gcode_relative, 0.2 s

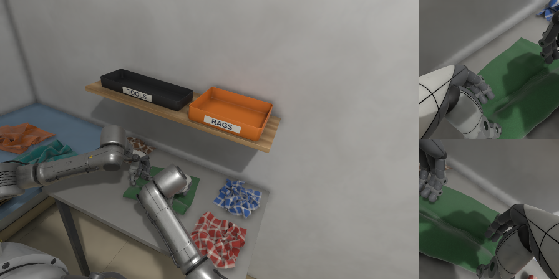R 602 -80 57, 0 10 -99, 100 3 0, 51, tips 13 17 134, 25 84 135, 7 85 135, -12 85 131. L 609 81 63, -18 -10 -98, -98 3 17, 46, tips 13 -20 134, 25 -81 135, 7 -81 135, -12 -82 132. Base. Camera 62 -352 752, 78 25 -57, 38 -91 13

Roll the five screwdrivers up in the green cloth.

T1 G91 G1 X13.5 Y0.4 Z5.3 A-0.4 B-0.3 C0.0 S51.0
T2 G91 G1 X12.3 Y5.4 Z3.4 A0.3 B-1.8 C0.0 S45.3
